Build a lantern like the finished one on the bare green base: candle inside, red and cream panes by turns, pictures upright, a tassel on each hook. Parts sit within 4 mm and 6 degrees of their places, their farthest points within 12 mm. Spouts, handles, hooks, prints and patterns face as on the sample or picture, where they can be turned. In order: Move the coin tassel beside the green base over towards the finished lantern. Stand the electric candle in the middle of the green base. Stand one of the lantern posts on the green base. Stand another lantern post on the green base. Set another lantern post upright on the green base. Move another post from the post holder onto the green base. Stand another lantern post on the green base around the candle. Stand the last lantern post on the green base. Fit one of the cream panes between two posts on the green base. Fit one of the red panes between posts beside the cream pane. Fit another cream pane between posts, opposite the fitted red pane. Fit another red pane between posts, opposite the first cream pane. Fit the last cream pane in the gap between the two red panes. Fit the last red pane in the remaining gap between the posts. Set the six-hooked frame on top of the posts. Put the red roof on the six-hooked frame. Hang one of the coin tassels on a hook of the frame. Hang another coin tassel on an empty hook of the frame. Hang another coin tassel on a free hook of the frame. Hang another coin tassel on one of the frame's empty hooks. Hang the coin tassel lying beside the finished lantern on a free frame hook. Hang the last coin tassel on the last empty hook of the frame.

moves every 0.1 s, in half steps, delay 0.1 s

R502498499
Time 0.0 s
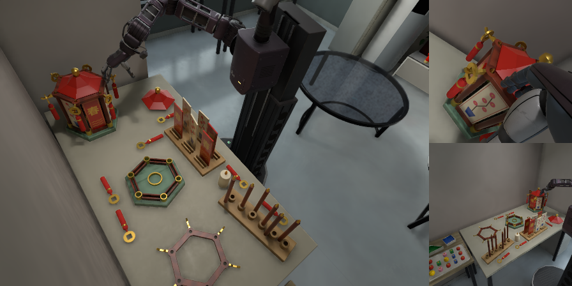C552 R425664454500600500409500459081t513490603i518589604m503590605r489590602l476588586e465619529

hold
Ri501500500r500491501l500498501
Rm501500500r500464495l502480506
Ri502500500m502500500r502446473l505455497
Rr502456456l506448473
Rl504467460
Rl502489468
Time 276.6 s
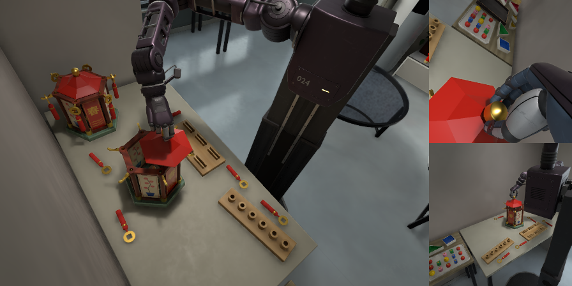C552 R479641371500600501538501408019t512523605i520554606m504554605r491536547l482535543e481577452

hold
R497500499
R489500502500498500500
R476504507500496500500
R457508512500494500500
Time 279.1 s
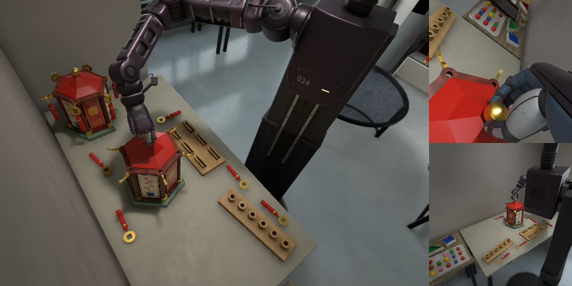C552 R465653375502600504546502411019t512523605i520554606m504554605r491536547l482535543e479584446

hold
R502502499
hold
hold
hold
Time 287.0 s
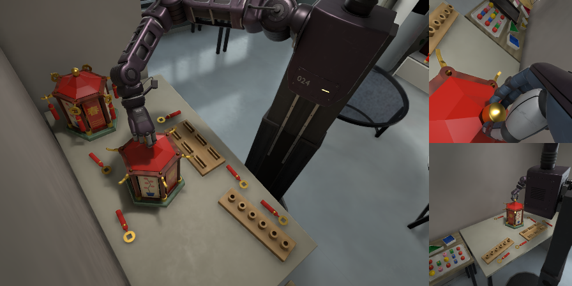C552 R465655374499600500549500413020t513521605i520554606m505554606r492534556l482533550e479585446

Rt501512497i499493498m500496498r500500497l500500498
hold
Rt501512497m499495498l501500498
Rr500500498l501500498
Rr500500498
Rt501512497i499493498m500495498r500500498l500500498
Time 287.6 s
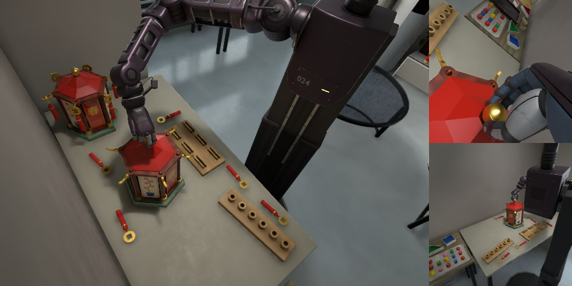C552 R465655374499600500549500413019t512522604i520553606m505553605r492533553l483533548e479585446

Rt502514496i498492497m500494497r500500498l500500498
R504498499500502500500t502518495i498490497m500492497r500500498
R506498501500506500500r500500498l500501498
R507502503t502519494r500501498
R506508501
R503510501l500501499
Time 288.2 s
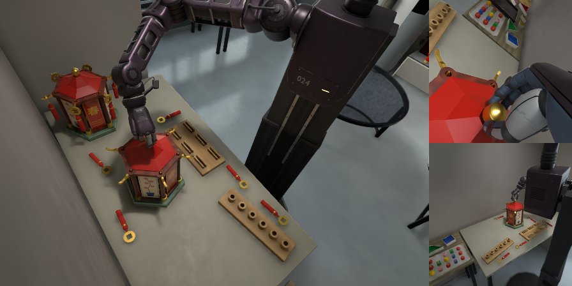C552 R465655374499600500547500412018t512522604i520553606m505553605r492533549l482534544e480584447

R502512499
R502512499r500501499
R501500497
hold
hold
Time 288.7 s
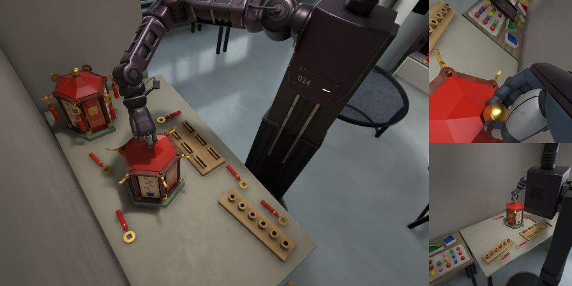C552 R466656374499600500547500412018t512522604i520552606m505553605r492535548l482535543e480585447

R502502499
Rr499501499
hold
R503502501
R503506501
R503508501
R504508499
R506508501
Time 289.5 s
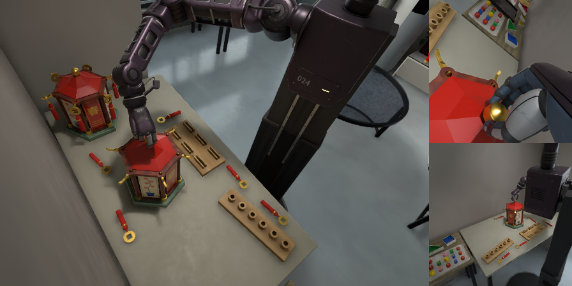C552 R466656374499600499547500412018t512522604i520553606m505553605r491536547l482535543e480584447

R507508503
R508508504
hold
hold
hold
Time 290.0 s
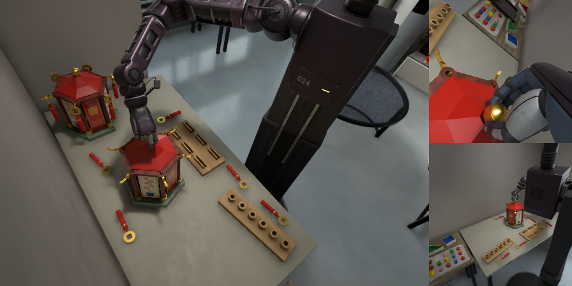C552 R466656374499600499547500412018t512522604i520552606m505553605r491536547l482535543e480584447

hold
R505506504
R504502502
R503500501
hold
R503500501
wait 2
R502500499t502514496i499492497m500494498
R502498499t501505499i500497499m500498499
Rt500499500i500501500m500501500
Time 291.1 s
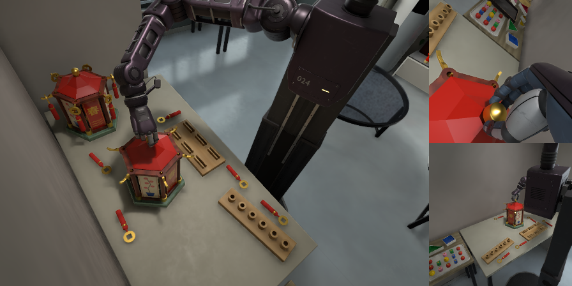C552 R466655375500600500547500412018t513522604i521553606m505553605r491536547l482535543e480584448

Rt500497500i500503500m500503500
R503492501t500495500i500505500m500505500
R503482501t500488500i500515500m500514500r500500503l500500501
R502468499t500492500i499512500m500511500r500499503l500499504
R503458498m500507500r500498506
R502462499i499501499r500500504l500499502
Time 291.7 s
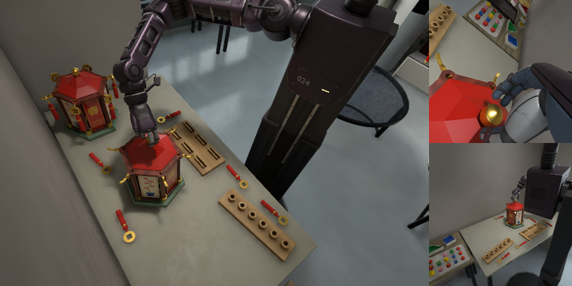C552 R466653375499600500547500412037t512514605i521563606m505563605r491535548l482535544e480582449

R503474498t500501500r500500503l501499503
R502486499r500500502
Rr500500502
Rl500500502
Rr500500501
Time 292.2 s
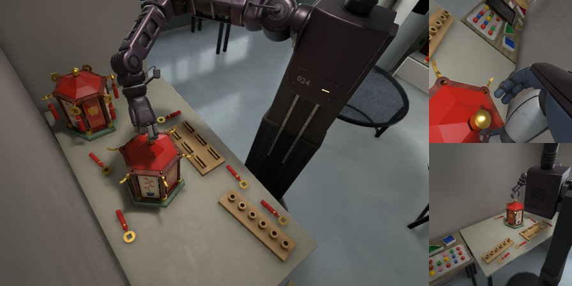C552 R466647375499600500547500412042t512512604i519567605m505567605r491534555l482533549e480580450

hold
Rt500499500i500501501m500499500
Rt500494501i499507502m500491496
Rt500486501i496515501m499478484
Rt500481499i495518498m500473468
Rt501483498i495515497m500480465
Rm501491474
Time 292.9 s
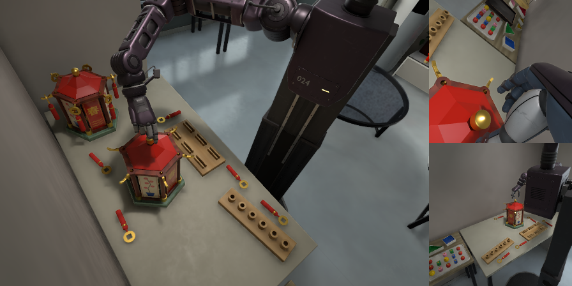C552 R466647375499600500547500412050t512500605i516581606m504545589r491534555l482533550e480580450

Rt500495499m500499489
Ri499500500m500500495
hold
R507502500500498500500t500512501i499488501
R517508503500494500500
R534522511500486500500t500514501i500487501
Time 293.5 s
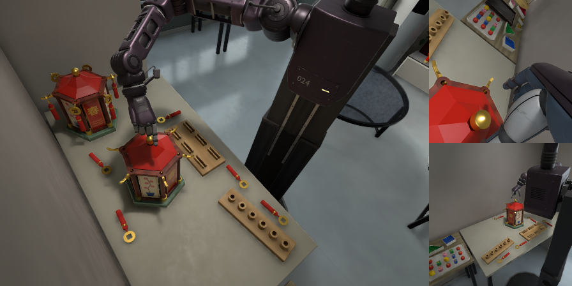C552 R467647375500600500547500412057t513492604i513586605m505537562r491534555l482533550e480580450

R554534516500476500500t500510500i500494500
R571546522500468500500t500506500i500494500
R579552521500464500500t500501500i500499500
R584556521500462500500t500505500i500494500l501500499
R586556520502460499500t500502500i500498500l501500500
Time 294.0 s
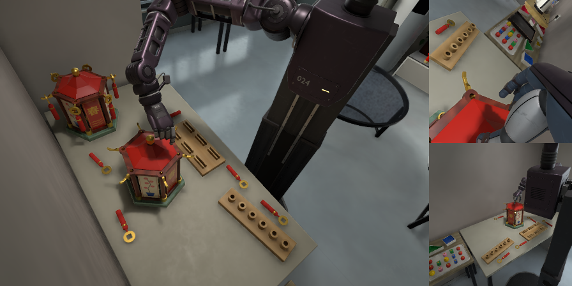C552 R478654379499600500562500422035t513507605i512572605m505537562r491534555l482533550e481581451

R586556517502460499500t500505500i500493500l500500499
R584554514500460500500t500499500i500501500l500500501
R583556509500460500500t500499500i500501500
R584554506500460500500
R584556504500462500500
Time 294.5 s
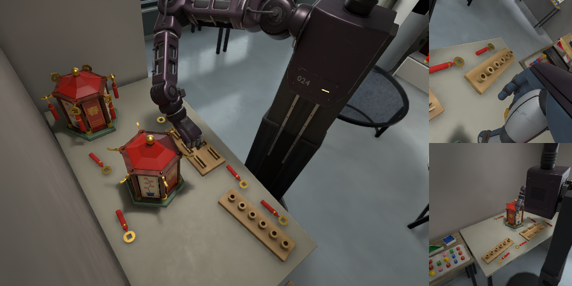C552 R500670383500600500587500450031t513509605i512569605m505537562r491534555l482533550e481590447

R583554502500462500500l500500499
R584554499500462500500e505554458
R584554496500460500500
R584554492500460500500
R583554490501462502500
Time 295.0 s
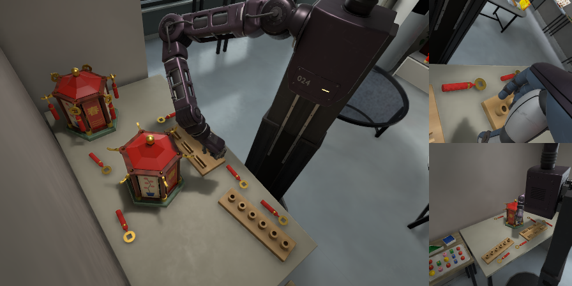C552 R521684384500600499598500482032t513509605i512570605m505537562r491534555l482533550e482604437

R583554487500462500500
R585556486500462500500
R584556482500462500500
R585554479500462500500
R579558478500464500500
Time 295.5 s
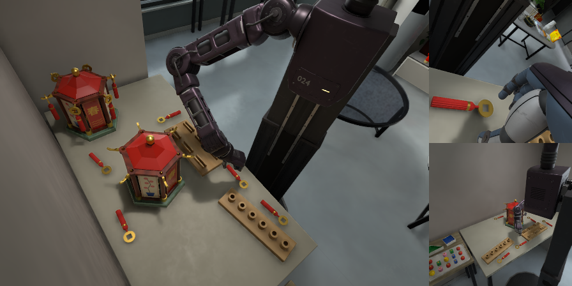C552 R539697381500600500599500511032t513509605i512570605m505537562r491534555l482533550e490621422

R566562480500470500500
R548558485500478500500
R524544493
R509528499
hold
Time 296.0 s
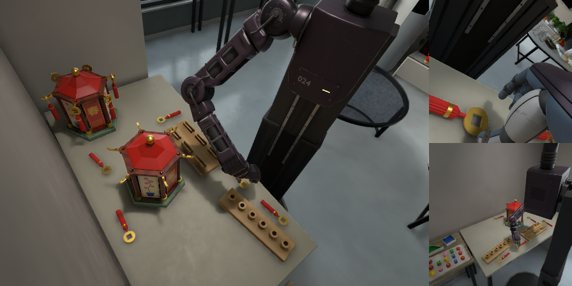C552 R555711376500600500593500537032t513509605i512570605m505537562r491534555l482533550e502633409

hold
hold
R502508499
R500518500501500502500
R500530500
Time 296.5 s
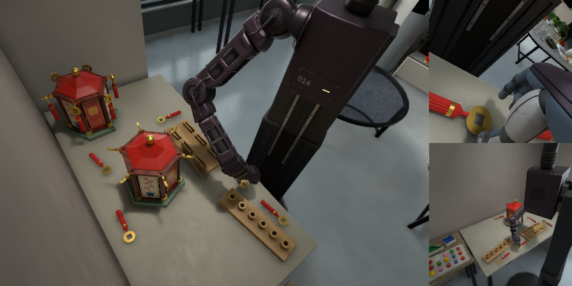C552 R556714376500600500593500537032t513509605i512570605m505537562r491534555l482533550e503633409

R498536501
R500534500
R500524500
R500512500
hold
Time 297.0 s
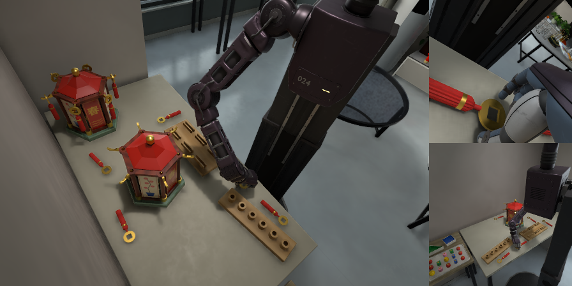C552 R555722377500600500593500537032t513509605i512570605m505537562r491534555l482533550e507636407

hold
R502500499t500505500i500495500
hold
Rt500505500i500495500
Rt500504500i500495500
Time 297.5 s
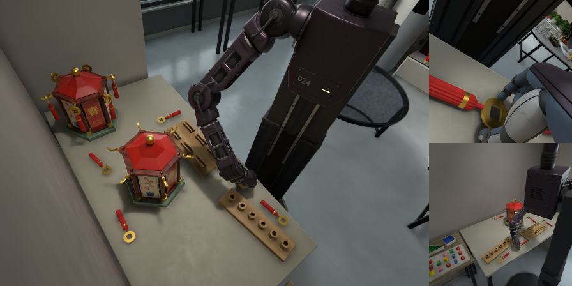C552 R555722377500600500593500537026t513513605i513566605m505537562r491534555l482533550e507636407

Rt500504500i500495500
Rt500504500i500495500
R502498499t500501500i500499500
R502490499m500500499
R502478499r500500499
R500466500l501500499
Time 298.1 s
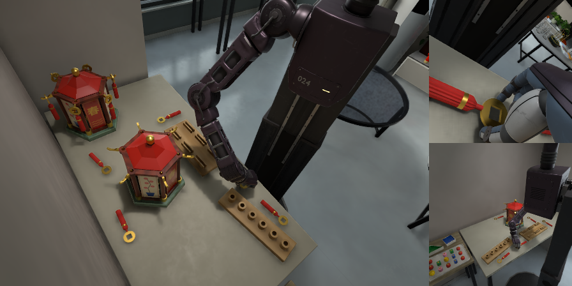C552 R555721377500600500593500537023t513514605i513563606m505537562r491534555l482533550e507636407

R500458500t500502500i500497500
R502456499
R502454499
R503454501
R502454499e477480501
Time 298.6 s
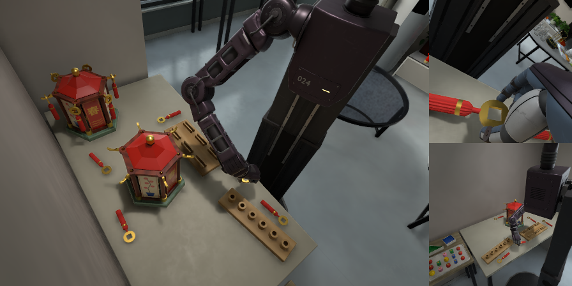C552 R555711377500600500593500537023t513514605i513563606m505537561r491534554l482533549e501633409

R502456499
R500456500
R502454499
R502454499
R503456501
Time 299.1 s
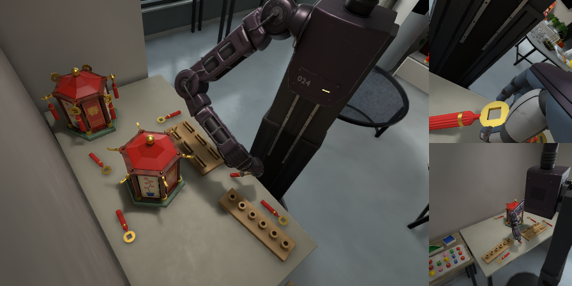C552 R555700377500600500593500536023t513514605i513563606m505537561r491534554l482533549e496628410

R502458499
R502462499
R502470499
R502482499
hold
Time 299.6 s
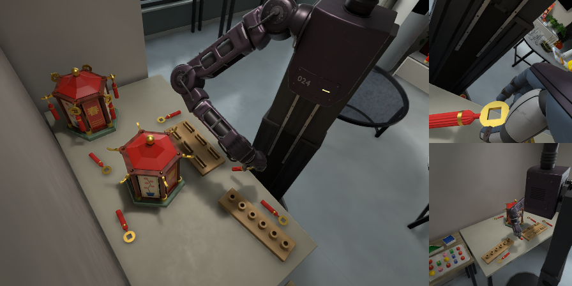C552 R555690377500600500593500536023t513514605i513563606m505537561r491534554l482533549e493625411

hold
hold
R499494496496504498500t500505499i500496499m500500499r500500499
R498488489492508496500m500500498l500501499
R493480483487516492500t500506499i500495499r500500498
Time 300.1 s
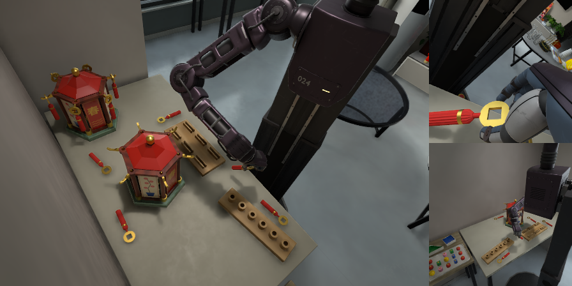C552 R555689376501600499594500535022t513515605i512563606m505537561r491534554l482533549e492624411

R492474477483522490500l500501499
R489470476481524489500m500500499l500500499
R490470475481524489500
R490472475479524487500
R490472475479524487500
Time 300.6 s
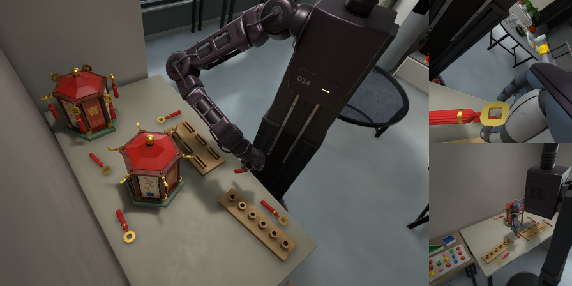C552 R553683371507599485598496520022t513515605i512563605m505537559r491534552l482533547e489620419

R494476480483520490500
R494482484488514493500
hold
hold
hold
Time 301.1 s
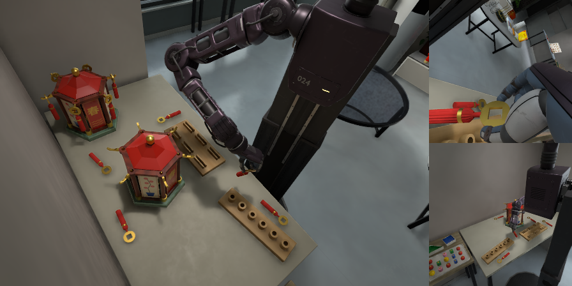C552 R551677366511595471599490506022t513515605i512563605m505537559r491534552l482533547e487617426

hold
hold
R503500501
hold
R503502501
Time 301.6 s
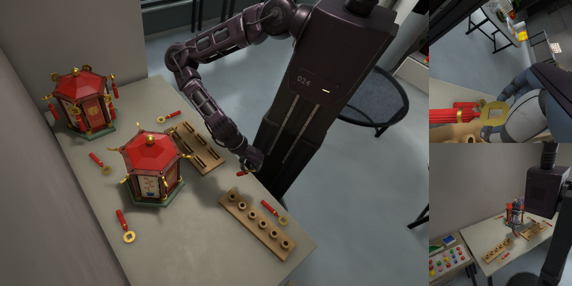C552 R551678366511595472599490506022t513515605i512563605m505537559r491534552l482533547e487617426

hold
hold
hold
B500497498
B501490491
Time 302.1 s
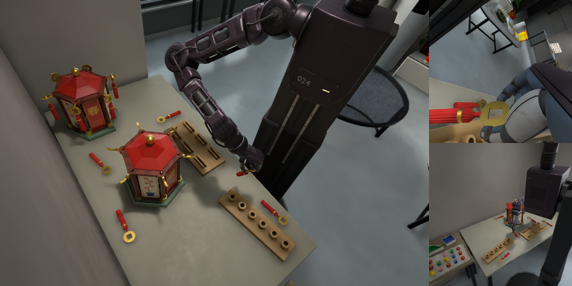C552 R551678366511595472599490506022t513515605i512563605m505537559r491534552l482533547e487617426

B502479480
B502467470
B502457461
B503450455
B503445450
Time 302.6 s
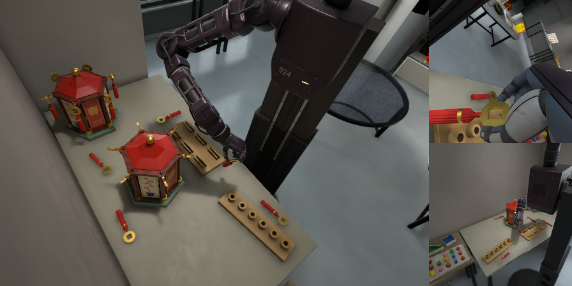C552 R534678378508595471599490496022t513515605i512563605m505537559r491534552l482533547e478617441

B503443448
B502444448
B502448452
R506498498 B502453458
B503460464
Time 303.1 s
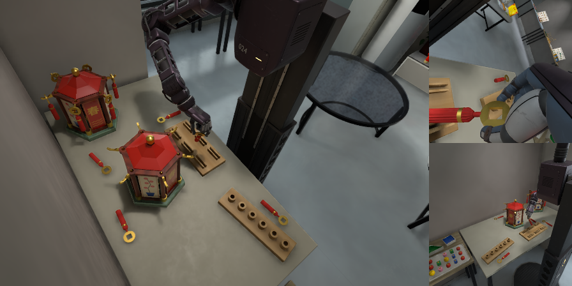C552 R504678406503595470597490478022t513515605i512563605m505537559r491534552l482533547e461617477

B502471473
B501482483
hold
hold
hold
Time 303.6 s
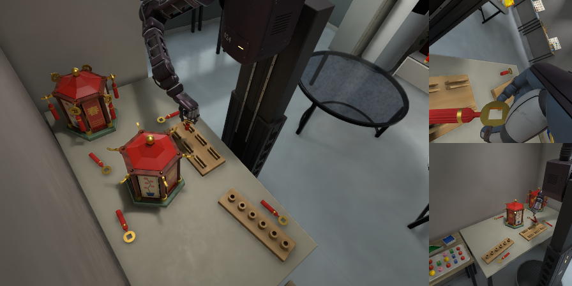C552 R495678418501595469595490472022t513515605i512563605m505537559r491534552l482533547e456618495

hold
hold
hold
hold
hold
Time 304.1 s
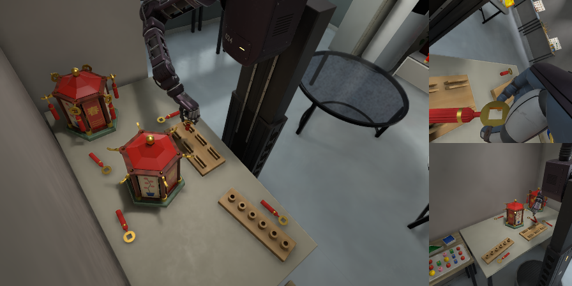C552 R495678417501595469595490472022t513515605i512563605m505537559r491534552l482533547e456617495

hold
R497498495497504499500
R493494493492510498500
R487490487485516496500
R485486481479522495500
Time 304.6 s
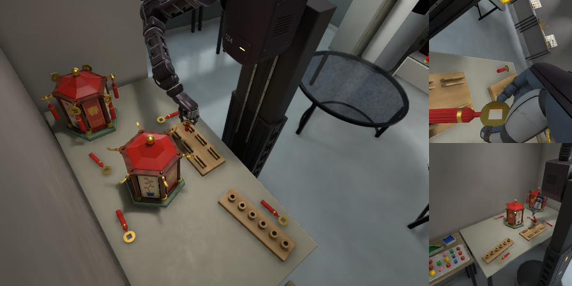C552 R494677416500595467595489469022t513515605i512563605m505537559r491534552l482533547e456617496

R484486480478524496500
R482486481477526494500
R481486479477524494500
R481488479478524496500
R485488481481520496500
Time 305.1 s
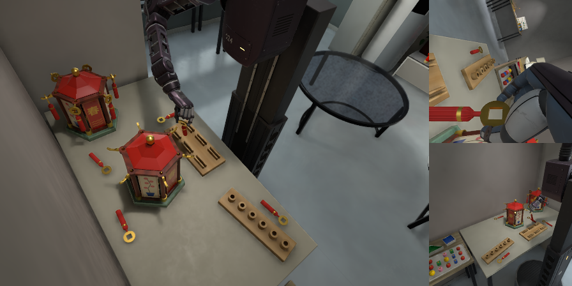C552 R489673411496586449585476453022t513515605i512563605m505537559r491534552l482533547e459615502

R491492487486514497500
R497496492494508499500t499505499i501494499
R501498497
hold
R502500499498500501500
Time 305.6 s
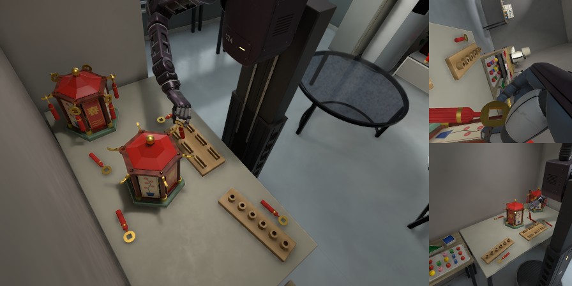C552 R487672409492582443580471448022t512515604i512562605m505537559r491534552l482533547e460615504

hold
R501500497500500500500
hold
hold
R500500493501502497500
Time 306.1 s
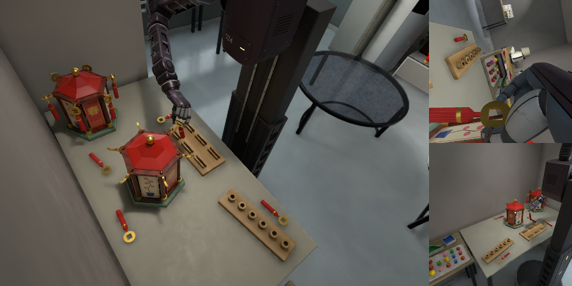C552 R487672409492582443580471448022t511515604i513562605m505537559r491534552l482533547e460615504

R497500488499502496500
R494502484499502496500t502505500i501495500
R493504483
R493506483
R493506483
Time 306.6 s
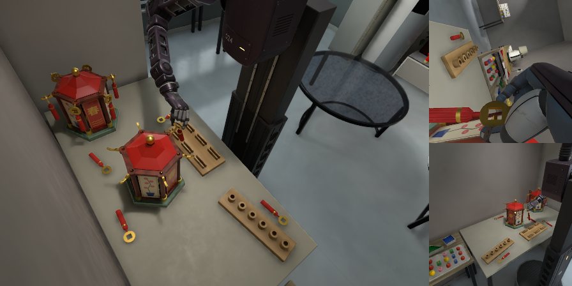C552 R486672406494582443579469447022t513515605i513562606m505537559r491534552l482533547e460617502

R494506484
R494508484
R494510487
R496510491
R498506494
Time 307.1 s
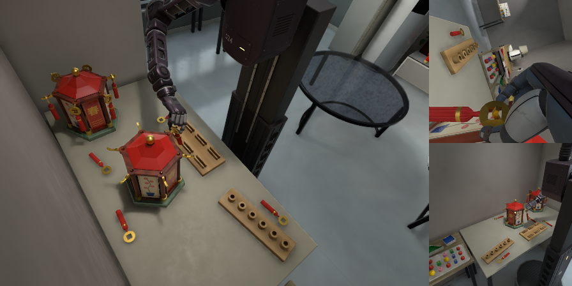C552 R484675403494582443579469447022t513515605i513562606m505537559r491534552l482533547e460619499

hold
hold
hold
R502502499t500503500i500498500
Rt500501500i500499500
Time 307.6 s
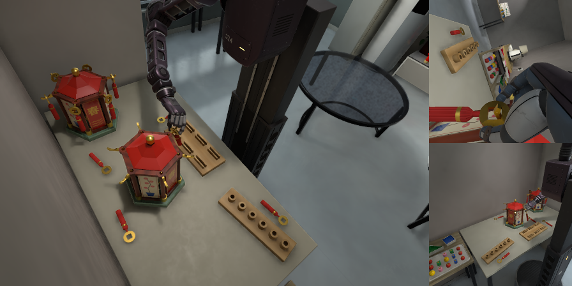C552 R483675402494582443579469447022t513515605i513562606m505537559r491534552l482533547e460620498

Rt500498500i500502500
Rt500495500i500504500
Rt500492500i500508500m500500501r500500501l500500501
Rt500495500m500500502r500500502
Ri500504500m500500503
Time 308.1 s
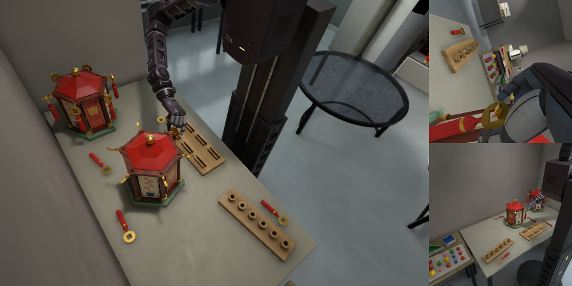C552 R483676402494582443579469447031t513509605i513568606m505537559r492534553l482533548e460620498

Ri500500499r500500502l500500501
Rm500500502
Rl500500501
Rt500501500r500500501l501500501
R501498497
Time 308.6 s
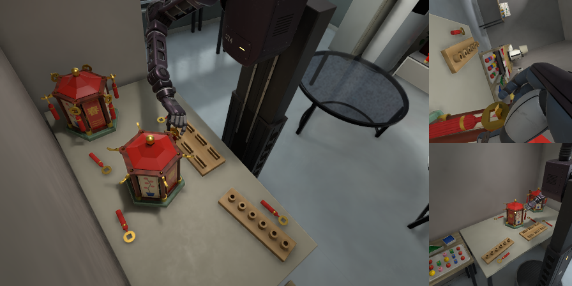C552 R483676402494582443579469447032t513508605i513570605m505537562r492534555l481533549e460620498

hold
hold
hold
hold
hold
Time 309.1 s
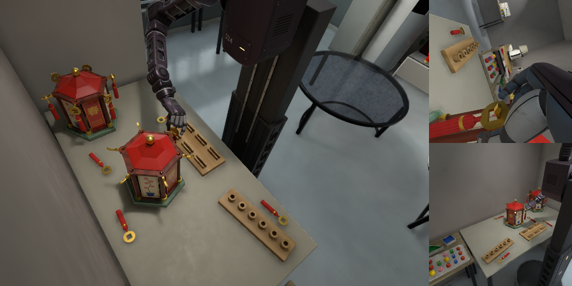C552 R483675402494582443579469447032t513509605i513570605m505537562r492534555l482533550e460620498

hold
hold
hold
hold
hold
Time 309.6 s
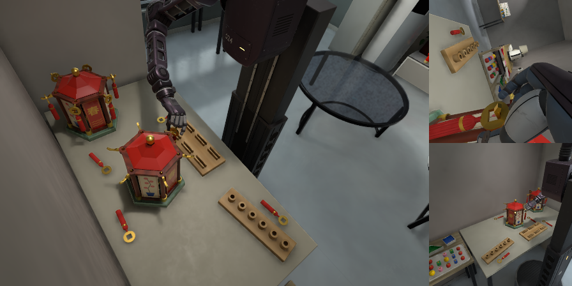C552 R483675402494582443579469447032t513509605i513570605m505537562r492534555l482533550e460620498

hold
hold
hold
hold
hold
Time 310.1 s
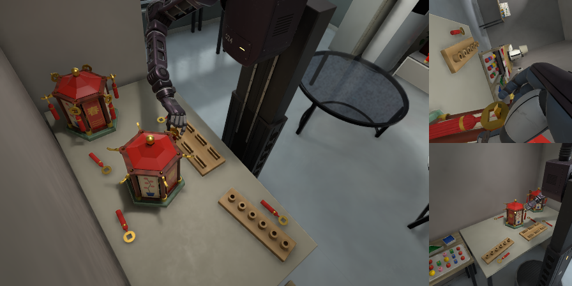C552 R483675402494582443579469447032t513509605i513570605m505537562r492534555l482533550e460620498

R502498499
R502490499
R501476502
R498452508503502498500
R493440522508504497500
